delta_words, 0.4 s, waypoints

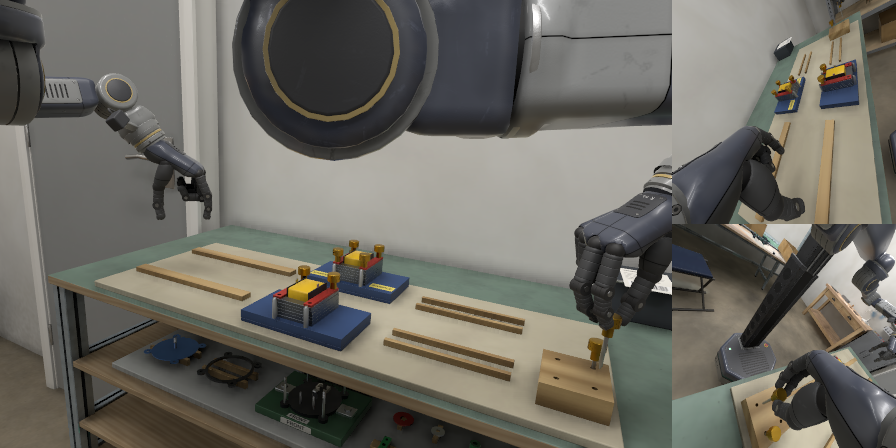R 315 195 449, -5 100 0, -98 -5 -21, 12, tips 15 34 124, 23 62 125, 6 60 125, -10 42 56, -22 42 51. L -282 184 821, 0 100 0, -98 0 -21, 46, tips 15 -5 125, 15 -88 126, 7 -43 74, -10 -40 66, -22 -39 60. Base. Camera 329, 1 23 97, 100 -4 0

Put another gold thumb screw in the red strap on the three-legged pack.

R left 17 away 7 ccw 5 close 12t500514495i499493498m500493497r499500500l500500500 L right 0 tipaway 0 close 1t500500500i500500500m500500499r500500499l500500500 B500500500
